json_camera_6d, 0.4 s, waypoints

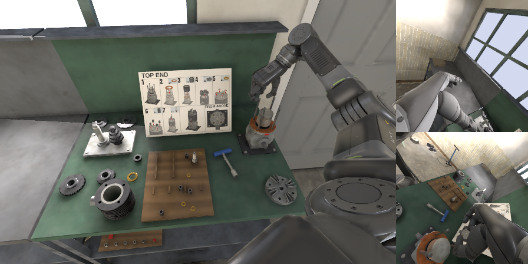R 233 -119 693, 2 66 75, -95 24 -19, 19, tips 17 23 106, 17 70 108, 6 43 74, -10 40 66, -21 39 60. L -453 52 5, 7 -33 94, 100 9 -4, 96, tips 15 12 123, 21 -106 124, 4 -106 125, -13 -107 122, -28 -104 102. Base. Head -34 45. Camera 1472, 0 -70 -71
{"right": {"position": [0.233, -0.119, 0.693], "rotation": [0.302, 0.709, -0.637, -0.953, 0.238, -0.187], "gripper": 0.019, "thumb": [0.017, 0.023, 0.106], "index": [0.017, 0.070, 0.108], "middle": [0.006, 0.043, 0.074], "ring": [-0.010, 0.040, 0.066], "little": [-0.021, 0.039, 0.060]}, "left": {"position": [-0.453, 0.052, 0.005], "rotation": [0.068, -0.939, -0.338, 0.996, 0.086, -0.039], "gripper": 0.096, "thumb": [0.015, 0.012, 0.123], "index": [0.021, -0.106, 0.124], "middle": [0.004, -0.106, 0.125], "ring": [-0.013, -0.107, 0.122], "little": [-0.028, -0.104, 0.102]}, "base": [0.000, 0.000, 0.000], "head": [-0.587, 0.791]}

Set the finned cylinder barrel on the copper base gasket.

{"right": {"position": [0.233, -0.119, 0.693], "rotation": [0.302, 0.709, -0.638, -0.953, 0.238, -0.187], "gripper": 0.044, "thumb": [0.018, 0.005, 0.122], "index": [0.017, 0.092, 0.124], "middle": [0.005, 0.057, 0.106], "ring": [-0.011, 0.045, 0.092], "little": [-0.021, 0.039, 0.075]}, "left": {"position": [-0.453, 0.052, 0.005], "rotation": [0.067, -0.939, -0.338, 0.996, 0.086, -0.039], "gripper": 0.096, "thumb": [0.015, 0.012, 0.123], "index": [0.021, -0.106, 0.124], "middle": [0.004, -0.106, 0.125], "ring": [-0.013, -0.107, 0.122], "little": [-0.028, -0.104, 0.102]}, "base": [0.000, 0.000, 0.000], "head": [-0.586, 0.791]}
